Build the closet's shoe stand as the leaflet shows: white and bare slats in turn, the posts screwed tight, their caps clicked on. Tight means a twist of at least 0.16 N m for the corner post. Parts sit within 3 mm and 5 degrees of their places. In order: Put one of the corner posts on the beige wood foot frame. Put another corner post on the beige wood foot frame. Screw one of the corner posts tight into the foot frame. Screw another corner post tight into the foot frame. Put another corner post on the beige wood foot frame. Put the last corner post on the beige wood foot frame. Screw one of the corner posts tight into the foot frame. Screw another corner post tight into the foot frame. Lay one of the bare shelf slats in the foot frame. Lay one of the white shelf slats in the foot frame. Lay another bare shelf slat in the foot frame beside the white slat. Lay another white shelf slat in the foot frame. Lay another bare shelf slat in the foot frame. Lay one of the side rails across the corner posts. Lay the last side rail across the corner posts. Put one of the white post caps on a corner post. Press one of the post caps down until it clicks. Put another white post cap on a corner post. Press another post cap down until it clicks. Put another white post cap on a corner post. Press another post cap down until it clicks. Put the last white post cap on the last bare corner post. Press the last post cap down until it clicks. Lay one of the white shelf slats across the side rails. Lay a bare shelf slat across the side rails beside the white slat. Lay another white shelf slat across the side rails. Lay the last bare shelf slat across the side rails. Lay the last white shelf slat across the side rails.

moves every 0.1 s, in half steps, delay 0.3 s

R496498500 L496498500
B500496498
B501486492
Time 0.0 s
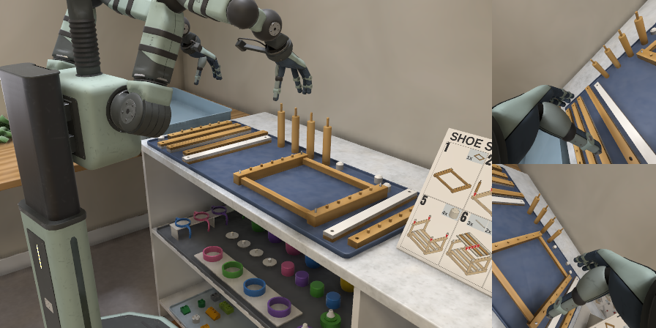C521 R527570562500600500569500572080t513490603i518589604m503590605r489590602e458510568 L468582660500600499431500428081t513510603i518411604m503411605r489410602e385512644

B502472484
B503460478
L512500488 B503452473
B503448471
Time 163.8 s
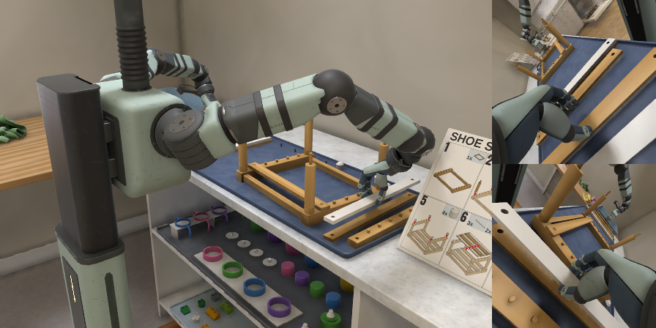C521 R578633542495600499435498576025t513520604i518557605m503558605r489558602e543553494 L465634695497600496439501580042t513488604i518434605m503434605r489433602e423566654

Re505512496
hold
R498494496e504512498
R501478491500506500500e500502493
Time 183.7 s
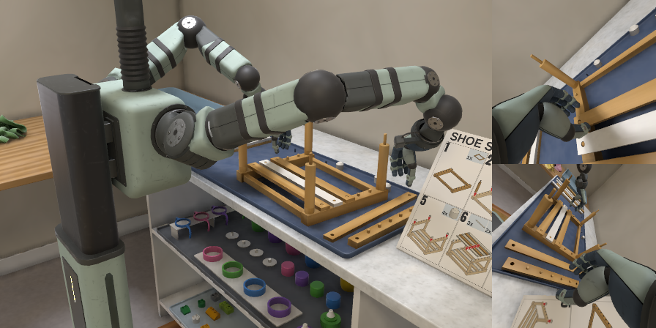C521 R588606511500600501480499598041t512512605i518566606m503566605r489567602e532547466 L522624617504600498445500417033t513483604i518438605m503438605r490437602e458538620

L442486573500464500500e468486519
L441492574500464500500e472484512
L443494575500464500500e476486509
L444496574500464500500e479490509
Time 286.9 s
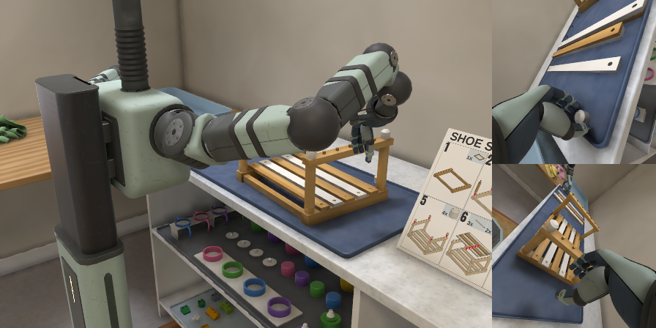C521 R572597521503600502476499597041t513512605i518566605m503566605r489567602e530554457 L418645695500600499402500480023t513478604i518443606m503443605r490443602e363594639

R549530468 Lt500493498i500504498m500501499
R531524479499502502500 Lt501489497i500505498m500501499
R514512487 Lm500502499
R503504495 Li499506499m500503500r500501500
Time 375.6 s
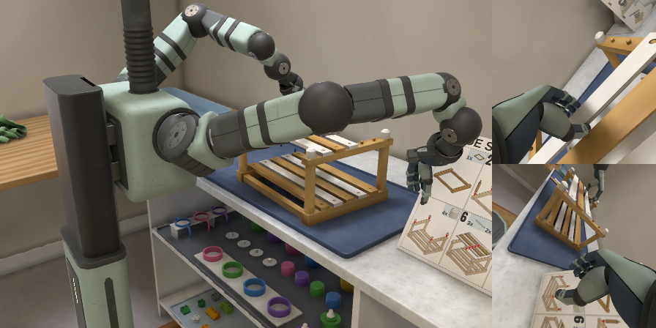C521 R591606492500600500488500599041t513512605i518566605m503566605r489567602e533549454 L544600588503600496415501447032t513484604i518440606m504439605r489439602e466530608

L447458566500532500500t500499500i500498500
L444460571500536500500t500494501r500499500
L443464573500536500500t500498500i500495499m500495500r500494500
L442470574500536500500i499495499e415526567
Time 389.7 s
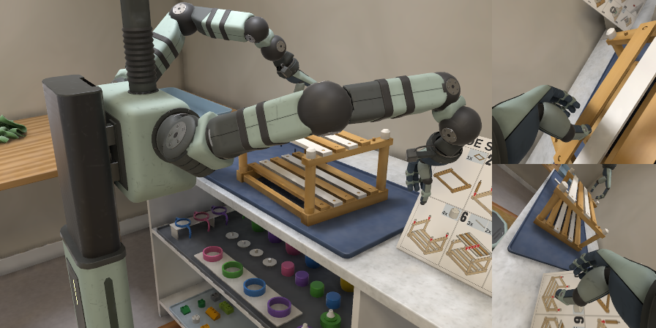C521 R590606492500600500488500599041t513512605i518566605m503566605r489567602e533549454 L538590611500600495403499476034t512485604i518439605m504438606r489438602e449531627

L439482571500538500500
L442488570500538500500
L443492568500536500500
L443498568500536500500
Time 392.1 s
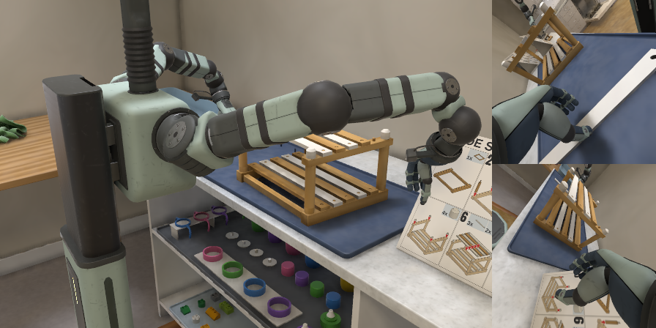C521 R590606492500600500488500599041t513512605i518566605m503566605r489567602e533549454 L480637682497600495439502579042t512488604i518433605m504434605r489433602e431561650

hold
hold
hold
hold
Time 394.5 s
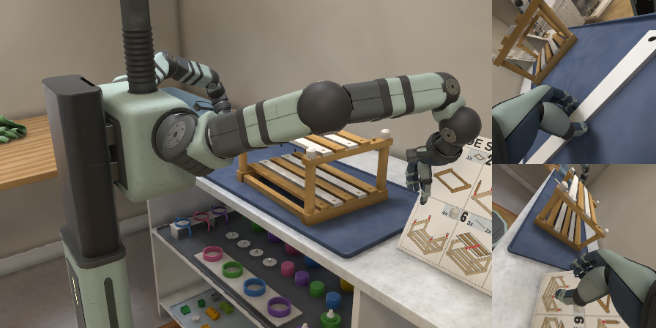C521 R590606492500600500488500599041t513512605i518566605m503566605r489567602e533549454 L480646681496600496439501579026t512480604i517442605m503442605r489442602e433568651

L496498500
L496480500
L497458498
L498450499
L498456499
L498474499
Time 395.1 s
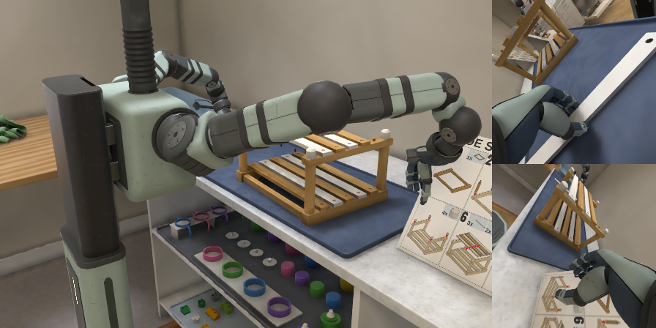C521 R590606492500600500488500599041t513512605i518566605m503566605r489567602e533549454 L480641681496600496439501579025t513480604i517442605m503442605r489442602e432565650

hold
L498498499
hold
L498494496
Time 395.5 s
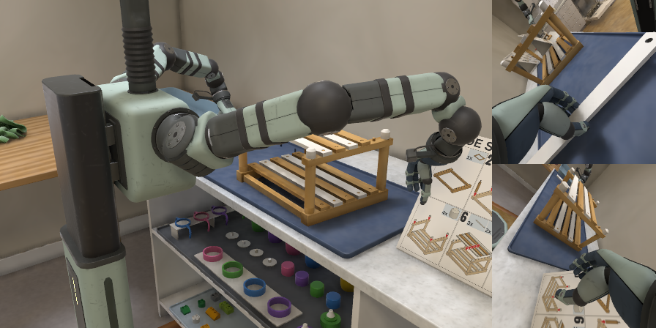C521 R590606492500600500488500599041t513512605i518566605m503566605r489567602e533549454 L480636681496600496439501579025t513480604i517442605m503442605r489442602e432561650

L504478490500496500500
L513460482500492500500
L521436473500488500500
L528416466500484500500
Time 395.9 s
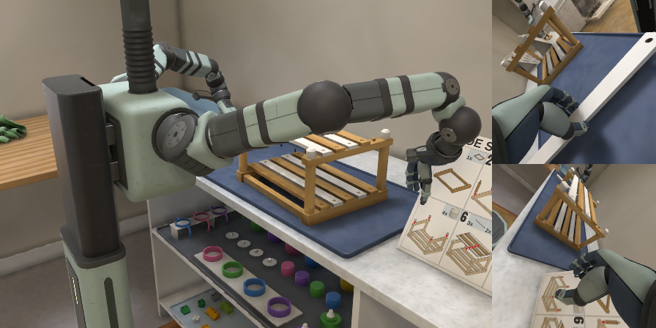C521 R590606492500600500488500599041t513512605i518566605m503566605r489567602e533549454 L481633680496600496437501578025t513480605i517442605m503442605r489442602e431560650

L533406462500482500500
L533406462500480500500
L535408458500480500500
L538410455499478502500
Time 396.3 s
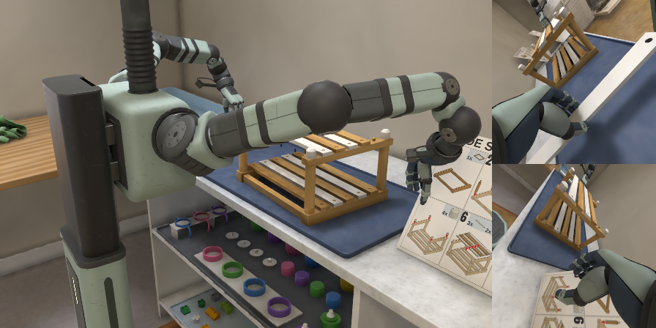C521 R590606492500600500488500599041t513512605i518566605m503566605r489567602e533549454 L487618674496600496429501571025t513480604i517442605m503442605r489442602e426550647

L542416451497476501500t499485496e497478489
L549424444498474499500
L555436438500470500500
L560444434500466500500
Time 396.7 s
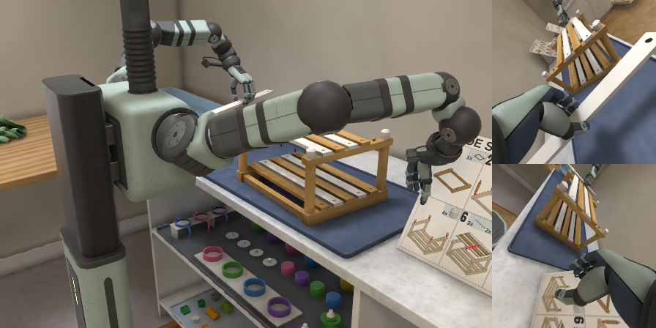C521 R590606492500600500488500599041t513512605i518566605m503566605r489567602e533549454 L496599665497600495418500558025t512480604i517442605m503442605r489442602e423543644

L564458432498464499500
L569470428498464499500
L567482427498464499500
L567490427500464500500
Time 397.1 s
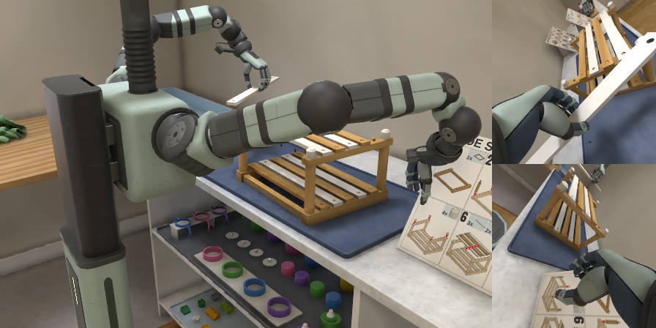C521 R590606492500600500488500599041t513512605i518566605m503566605r489567602e533549454 L510587651498600494407500536025t512480604i517442605m503442605r489442602e424539642

L567494427500462500500
L567498427498464499500e563490475
L567498427498464499500
L566500428498462499500
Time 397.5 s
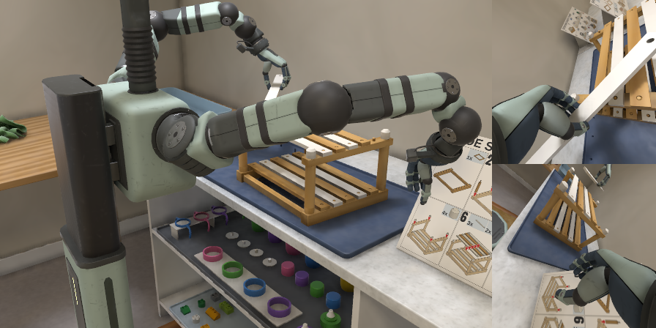C521 R590606492500600500488500599041t513512605i518566605m503566605r489567602e533549454 L528584633499600493400499505025t512480604i517442605m503442605r489442602e433536638

L566500428498462499500
L566502428500464500500
L566506428500464500500
L566512428500464500500
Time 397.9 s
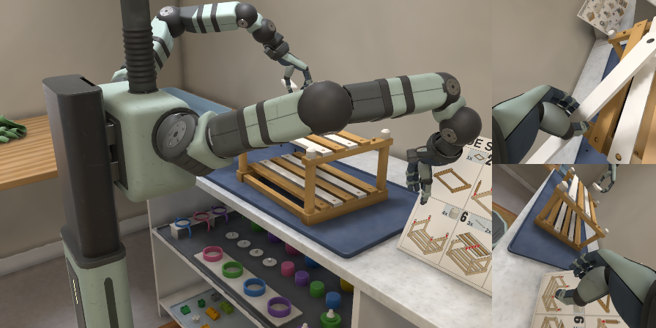C521 R591606492500600500488500599041t513512605i518566605m503566605r489567602e533549454 L541584619501600492402499481025t512480604i517442605m503442605r489442602e449532628

L559526436500466500500
L551540445499472497500
L530542467499482497500
L509536489
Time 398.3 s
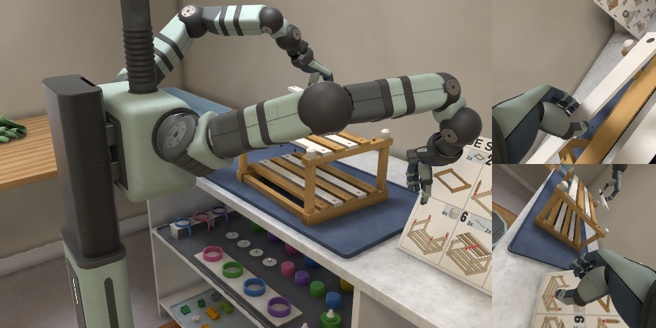C521 R591606492500600500488500599041t513512605i518566605m503566605r489567602e533549454 L556588604501600493411498455025t512480604i517442605m503442605r489442602e467532610

L498520499500498500500
hold
hold
hold
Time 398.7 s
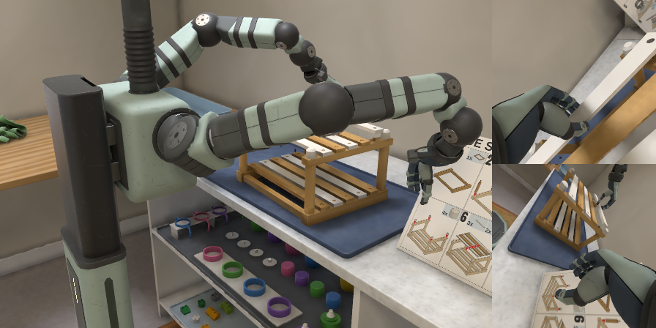C521 R591606492500600500488500599041t513512605i518566605m503566605r489567602e533549454 L561595599503600493415499448025t512480604i517442605m503442605r489442602e473536605

hold
hold
hold
hold
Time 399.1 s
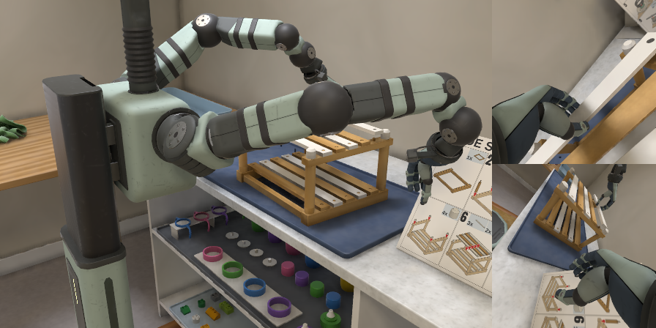C521 R591606492500600500488500599041t513512605i518566605m503566605r489567602e533549454 L561595599503600493415499448025t512480604i517442605m503442605r489442602e473536604

hold
L494498501e505510503
L493500503
Lm500505498r501501500
hold
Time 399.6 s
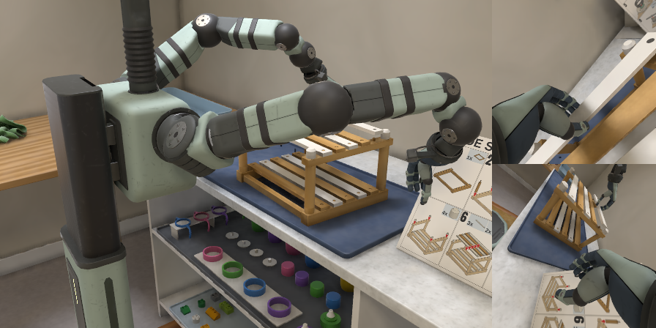C521 R591606492500600500488500599041t513512605i518566605m503566605r489567602e533549454 L561595599503600493415499448025t512480604i517442605m503442605r489442602e473537605

hold
hold
L497502501501500498500
L498506499
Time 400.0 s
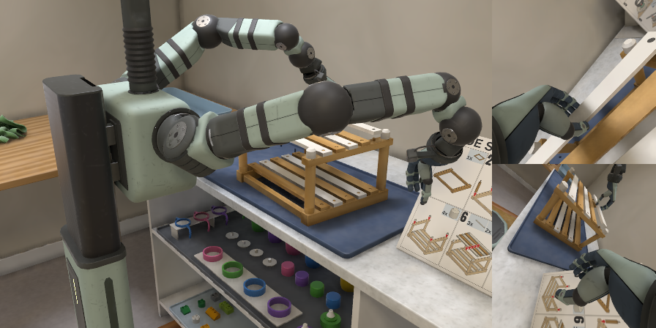C521 R591606492500600500488500599041t513512605i518566605m503566605r489567602e533549454 L561596599503600493415499448025t512480604i517442605m503442605r490441602e473537605

L498510499502500497500
L498508499
hold
L496502502
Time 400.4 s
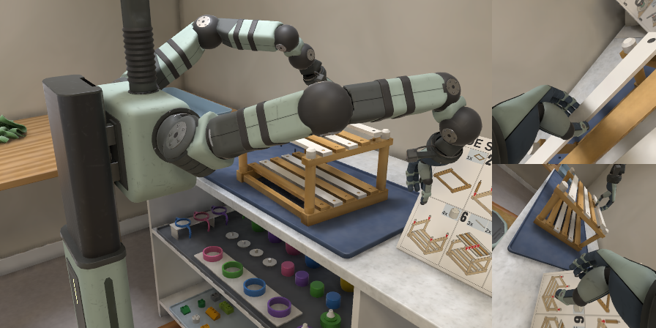C521 R591606492500600500488500599041t513512605i518566605m503566605r489567602e533549454 L561597599504600494415500448025t512480604i517442605m503442605r490441602e473538606

L494504501
L496506500
L497506501
L497508501
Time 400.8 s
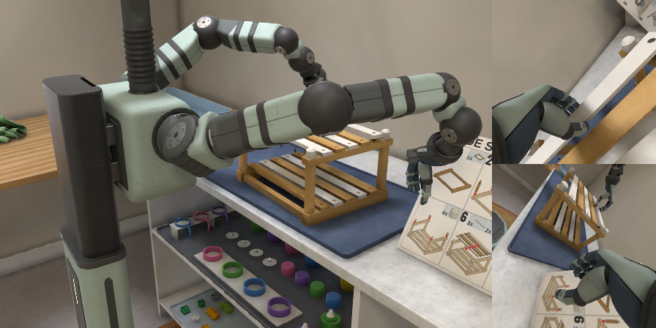C521 R591606492500600500488500599041t513512605i518566605m503566605r489567602e533549454 L561598599504600495415501448025t512480604i517442605m503442605r490441602e473538606

L497508501
hold
hold
Lt501486497i501508498r499502500
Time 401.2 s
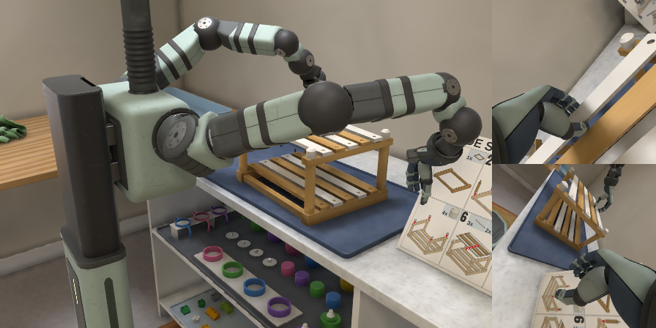C521 R591606492500600500488500599041t513512605i518566605m503566605r489567602e533549454 L561600599504600495415501448025t512480604i517442605m503442605r490441602e474539607

Lt500493499i500504499m500502499r500501500
Lt499500500i499500500m500499500r501500500
Lt500501500i499499500r501499500
Li500499500m500499500r500498500
Lt500501500i500499500m500499500
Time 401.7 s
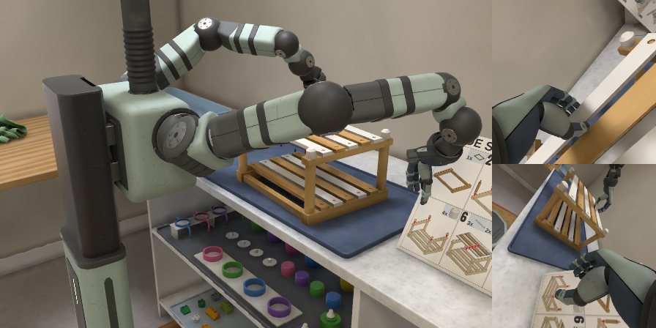C521 R591606492500600500488500599041t513512605i518566605m503566605r489567602e533549454 L561600599504600495415501448027t512481605i517442605m503441605r490441602e474539607

Lt500502500i500498500m500498500r500498500
Lr500498500
Lt500503500i500499500
hold
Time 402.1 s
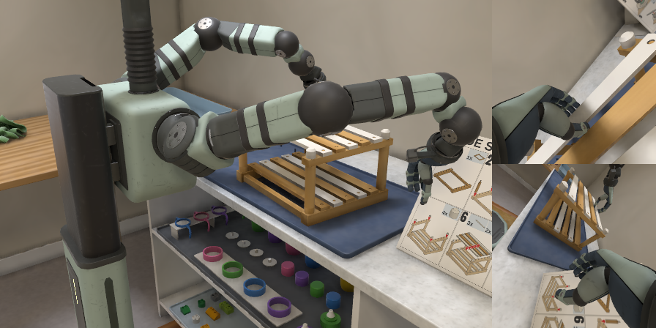C521 R591606492500600500488500599041t513512605i518566605m503566605r489567602e533549454 L561600599504600495415501448030t512481605i517439605m503439605r490439603e474539607

hold
L496498502
Lt500503500
hold
L497496501t499503500
L489490507500504500500
L477480518502512501500
L460468534502520501500t499503500
L443456549501526498500
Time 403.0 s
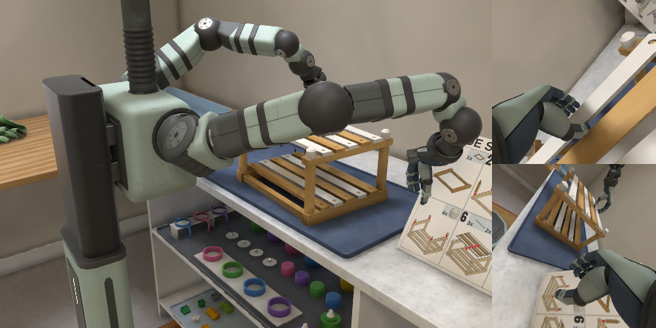C521 R591606492500600500488500599041t513512605i518566605m503566605r489567602e533549454 L562600599504600495414501448032t512483604i517439605m503439605r490438603e473538607

L432454559501530498500t501499500
L427460563502532501500t501499500i501499500m500499500r500499500
L426466565502532501500t501502500i501495500m500495500r500496500
L425472566502532501500t501503500r500495500
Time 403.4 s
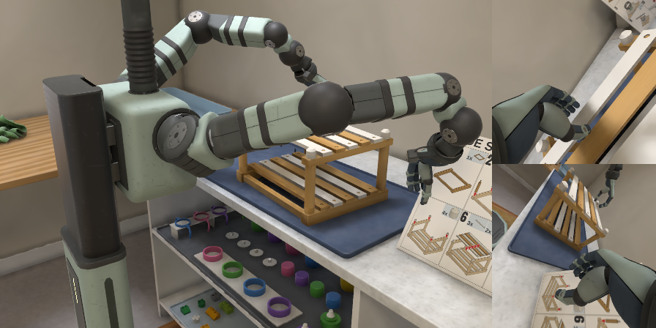C521 R591606492500600500488500599041t513512605i518566605m503566605r489567602e533549454 L552593608504600495407502463034t511485604i517439605m503439605r490438603e460533620

L424478568502532501500e423514555
L423484570502532501500
L423490570502532501500t500501500
L423494570502532501500
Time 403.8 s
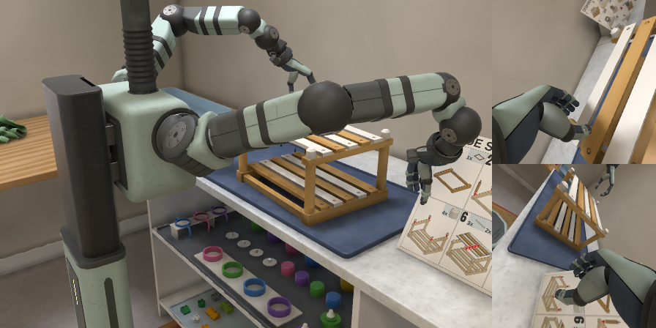C521 R591606492500600500488500599041t513512605i518566605m503566605r489567602e533549454 L534586624502600496401502490041t512487604i518434605m503434605r490433603e441533634

L421498569502532501500
L421502569502532501500
L424508568502532501500
L426516569503534502500
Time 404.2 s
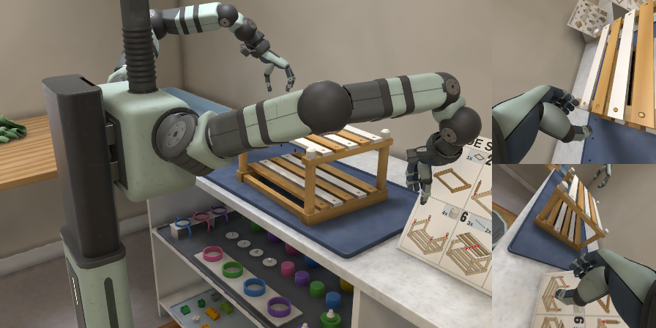C521 R590606492500600500488500599041t513512605i518566605m503566605r489567602e533549454 L520584637501600497401502511042t513488604i518434605m503434605r490433603e425537641

L433528562504536500500
L440542554503536499500e490522512
L452556543502532501500
L466570528502530501500
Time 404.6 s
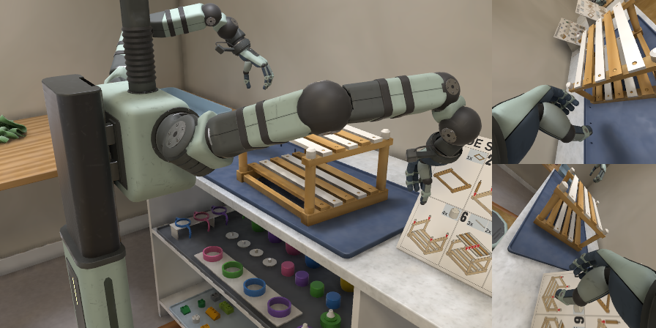C521 R590606492500600500488500599041t513512605i518566605m503566605r489567602e533549454 L504587652500600498407501536042t512488604i518434605m503434605r490433603e416541643

L482566514502524501500
L491550506502516501500
L497530501
hold
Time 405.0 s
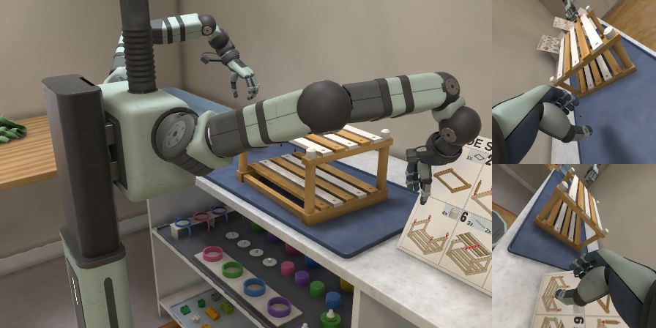C521 R590606492500600500488500599041t513512605i518566605m503566605r489567602e533549454 L494601660500600499418501557042t512488604i518434605m503434605r490433602e416546646

L497500498500500500500
hold
hold
hold
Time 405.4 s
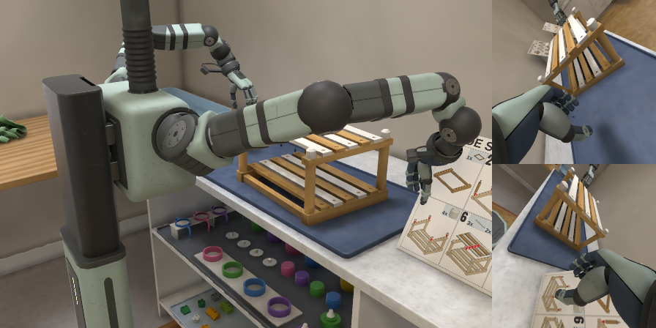C521 R590606492500600500488500599041t513512605i518566605m503566605r489567602e533549454 L494606660500600499421500561042t512488604i518434605m503434605r490433603e417547647

hold
L501498498
hold
L499500497
hold
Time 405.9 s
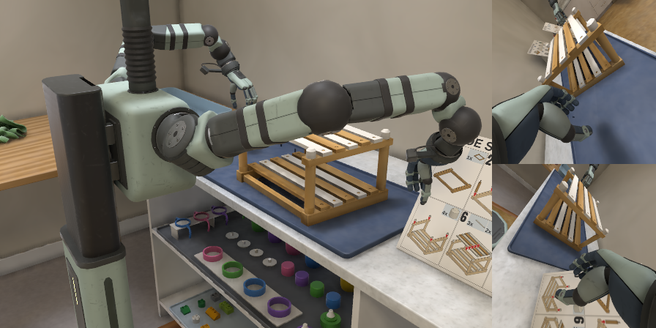C521 R590606492500600500488500599041t513512605i518566605m503566605r489567602e533549454 L494606660500600499421500561042t512488604i518434605m503434605r490433603e417547647

hold
hold
hold
hold
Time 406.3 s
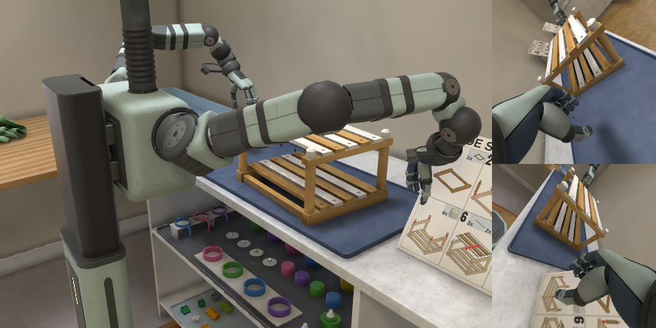C521 R590606492500600500488500599041t513512605i518566605m503566605r489567602e533549454 L495606660500600499421500561042t512488604i518434605m503434605r490433603e417547647

hold
hold
hold
hold
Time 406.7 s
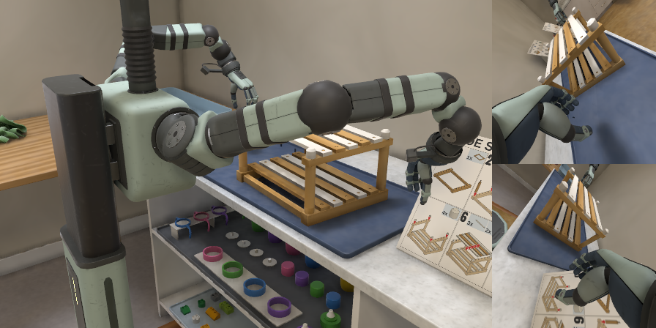C521 R590606492500600500488500599041t513512605i518566605m503566605r489567602e533549454 L495606660500600499421500561042t512488604i518434605m503434605r490433603e417547647

hold
hold
hold
hold
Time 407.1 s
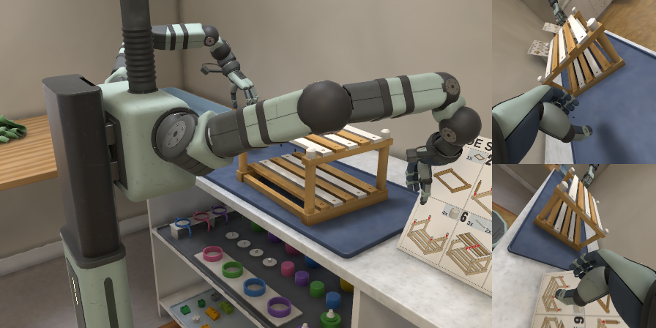C521 R590606492500600500488500599041t513512605i518566605m503566605r489567602e533549454 L495606660500600499421500561042t512488604i518434605m503434605r490433603e417547647

done
